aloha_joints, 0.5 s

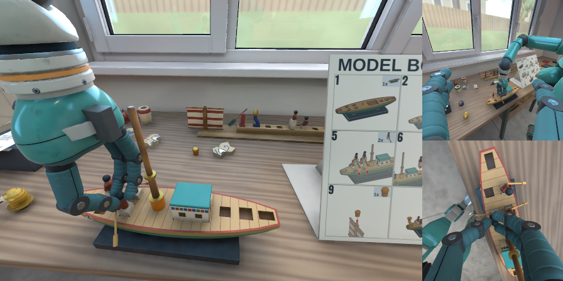R joints 103 25 -95 98 92 -69 131, 375 43 105, 1 -3 -100, 80 -61 2, 2, tips 0 -10 146, 12 8 147, -12 10 147. L joints 7 45 63 123 -51 90 -116, 279 354 432, 50 -86 -11, -86 -51 0, 126, tips 0 75 145, 12 -74 147, -12 -74 147. Torso joints 477. Base. Head -20 33. Camera 192 -30 290, 79 -29 -55, -34 -94 0
[0.130, 0.779, 1.105, 2.152, -0.896, 1.574, -2.022, 1.00, 0.000, 0.075, 0.145, 0.012, -0.074, 0.147, -0.012, -0.074, 0.147, 1.799, 0.435, -1.663, 1.713, 1.599, -1.210, 2.279, 0.01, 0.000, -0.010, 0.146, 0.012, 0.008, 0.147, -0.012, 0.010, 0.147, 0.477, 0.000, 0.000, 0.000, -0.348, 0.577]

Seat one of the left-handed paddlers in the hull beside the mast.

[0.130, 0.779, 1.105, 2.152, -0.896, 1.574, -2.021, 1.00, 0.000, 0.075, 0.145, 0.012, -0.074, 0.147, -0.012, -0.074, 0.147, 1.794, 0.425, -1.665, 1.692, 1.607, -1.217, 2.266, 0.00, 0.000, -0.008, 0.146, 0.012, 0.006, 0.146, -0.012, 0.009, 0.146, 0.477, 0.000, 0.000, 0.000, -0.348, 0.576]
